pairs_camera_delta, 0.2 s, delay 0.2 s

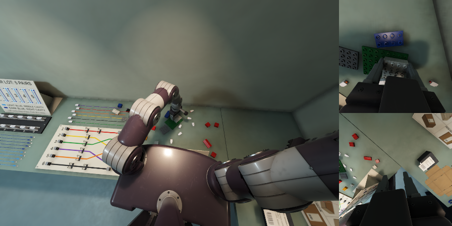R 468 183 498, 1 50 86, 75 57 -34, 42. L 48 26 1020, 0 50 86, 71 -60 35, 62. Base. Head 12 60. Camera 927, 0 -50 -87

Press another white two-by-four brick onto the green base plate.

R: position x=+0 y=+1 z=-1 | L: position x=+0 y=+9 z=+12 rotation rx=-0.1 ry=+0.0 rz=+0.0 grip=-10 | base forward=+0 left=+0 turn_left=+0.0
